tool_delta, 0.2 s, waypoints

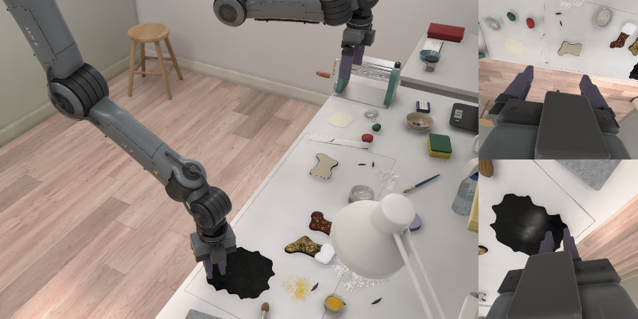R -66 871 676, 0 100 0, -94 0 -34, 22. L 312 583 1153, 0 100 0, -49 0 -87, 94. Base. Camera 909, -1 62 78, 100 1 0

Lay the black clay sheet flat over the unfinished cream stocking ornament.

R499501518500500501500 L500500500 B500500500
